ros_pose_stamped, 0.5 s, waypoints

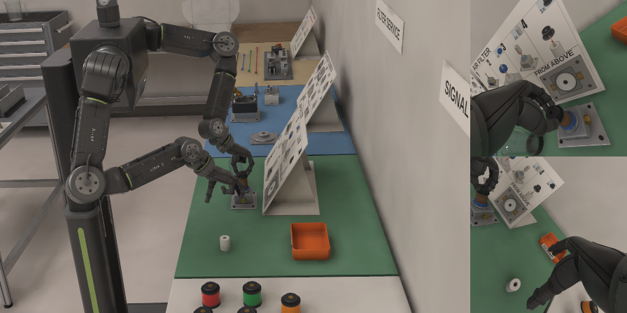R 371 -208 182, 0 0 -100, 97 26 0, 81, tips 13 -11 103, 20 89 104, 5 90 105, -8 34 56, -18 33 50. L 419 84 116, 0 0 -100, -93 -36 0, 20, tips 12 -23 104, 20 -55 105, 5 -55 104, -9 -35 47, -18 -35 43. Base. Camera 482 -1682 1002, -4 90 -42, 100 3 -5
right_pose: {position: {x: 0.3709, y: -0.2082, z: 0.1819}, orientation: {x: -0.609, y: -0.793, z: 0.000, w: 0.002}}
right_gripper: {position: 0.0806}
right_thumb: {thumb_x: 0.0127, thumb_y: -0.0105, thumb_z: 0.1032}
right_index: {index_x: 0.0197, index_y: 0.0890, index_z: 0.1043}
right_middle: {middle_x: 0.0053, middle_y: 0.0896, middle_z: 0.1053}
right_ring: {ring_x: -0.0084, ring_y: 0.0340, ring_z: 0.0557}
right_little: {little_x: -0.0176, little_y: 0.0332, little_z: 0.0504}
left_pose: {position: {x: 0.4193, y: 0.0836, z: 0.1162}, orientation: {x: 0.824, y: -0.566, z: 0.001, w: 0.002}}
left_gripper: {position: 0.0199}
left_thumb: {thumb_x: 0.0116, thumb_y: -0.0225, thumb_z: 0.1040}
left_index: {index_x: 0.0199, index_y: -0.0554, index_z: 0.1054}
left_middle: {middle_x: 0.0052, middle_y: -0.0548, middle_z: 0.1044}
left_ring: {ring_x: -0.0087, ring_y: -0.0349, ring_z: 0.0475}
left_little: {little_x: -0.0182, little_y: -0.0349, little_z: 0.0430}
base: {forward: 0.0000, left: 0.0000, turn_left: 0.000}

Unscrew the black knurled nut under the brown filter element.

right_pose: {position: {x: 0.3712, y: -0.2086, z: 0.1819}, orientation: {x: -0.609, y: -0.793, z: 0.000, w: 0.001}}
right_thumb: {thumb_x: 0.0125, thumb_y: -0.0103, thumb_z: 0.1033}
right_ring: {ring_x: -0.0085, ring_y: 0.0343, ring_z: 0.0557}
right_little: {little_x: -0.0173, little_y: 0.0332, little_z: 0.0504}
left_pose: {position: {x: 0.4196, y: 0.0838, z: 0.1158}, orientation: {x: 0.986, y: -0.167, z: 0.000, w: 0.001}}
left_gripper: {position: 0.0048}
left_thumb: {thumb_x: 0.0144, thumb_y: -0.0406, thumb_z: 0.0989}
left_index: {index_x: 0.0184, index_y: -0.0469, index_z: 0.1029}
left_middle: {middle_x: 0.0053, middle_y: -0.0483, middle_z: 0.1019}
left_ring: {ring_x: -0.0086, ring_y: -0.0362, ring_z: 0.0468}
left_little: {little_x: -0.0178, little_y: -0.0347, little_z: 0.0431}
base: {forward: -0.0001, left: 0.0000, turn_left: 0.000}
